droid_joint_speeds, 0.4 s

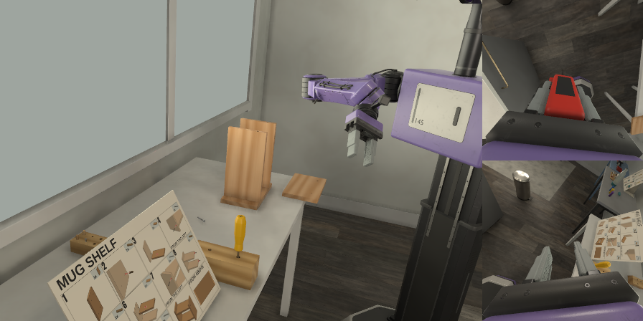R joints 84 32 97 115 37 66 -9, 508 71 1138, 52 56 -64, 85 -29 44, 44. L joints 154 73 42 77 52 135 -35, 454 550 1242, 2 0 -100, 28 -96 1, 46. Torso joints 843. Base. Camera 1270 771 1458, -47 -81 -34, -88 47 7

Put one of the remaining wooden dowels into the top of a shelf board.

[0.00, 0.01, 0.00, 0.02, -0.01, 0.01, 0.01, 0.53, 0.03, 0.01, -0.01, 0.02, -0.02, 0.02, 0.00, 0.62, 0.000, 0.149, -0.001, -0.028]
